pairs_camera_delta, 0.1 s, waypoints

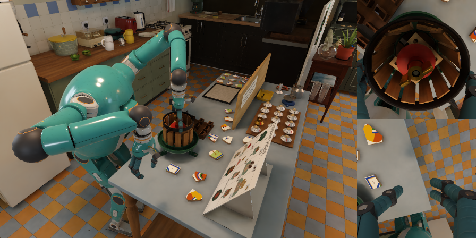R -120 186 820, -1 83 56, -71 39 -59, 45, tips 0 -32 145, 12 31 147, -12 31 147. L -3 10 1099, -2 82 57, 16 56 -81, 126, tips 0 85 139, 12 -84 140, -12 -84 140. Base. Camera 803, 1 -82 -57

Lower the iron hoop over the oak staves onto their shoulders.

R: position x=+0 y=-1 z=+0 rotation rx=-0.5 ry=-0.4 rz=+0.7 grip=+1 thumb thumb_x=+0 thumb_y=+1 thumb_z=+0 index index_x=+0 index_y=+0 index_z=+0 middle middle_x=+0 middle_y=+0 middle_z=+0 | L: position x=+0 y=+9 z=+6 rotation rx=-0.3 ry=+0.3 rz=-0.4 thumb thumb_x=+0 thumb_y=-24 thumb_z=+9 index index_x=+0 index_y=+21 index_z=+8 middle middle_x=+0 middle_y=+21 middle_z=+8 | base forward=+0 left=+0 turn_left=+0.0
